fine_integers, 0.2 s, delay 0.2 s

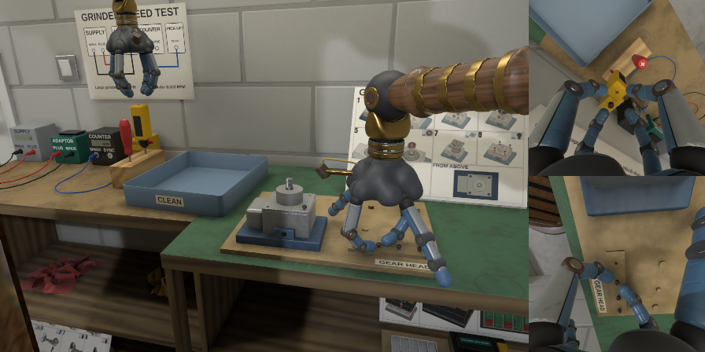R 533 -253 880, 0 0 -100, 77 -64 0, 19, tips 0 -19 163, 146 0 157, 0 19 163, -146 0 157. L 776 513 1131, 0 0 -100, -99 -16 0, 52, tips 0 36 179, 36 0 179, 0 -35 178, -35 0 179. Base. Camera -123 -333 1251, 85 41 -33, 42 -91 -4
53255,-25266,87953,-28399,-13341,48,1893,0,-1949,16303,14617,5,15733,3,1904,16287,-14613,12,15731,77584,51270,113102,-23938,20323,8,5178,0,3606,17885,3604,0,17896,10,-3532,17843,-3542,0,17876,0,0,0

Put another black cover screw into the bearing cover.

53211,-25330,87789,-28410,-13352,7,1398,0,-1564,16254,14594,5,15735,29,1575,16240,-14604,12,15740,77548,51260,113124,-23939,20324,7,5214,0,3602,17888,3565,0,17833,10,-3552,17845,-3577,0,17863,1,0,-1
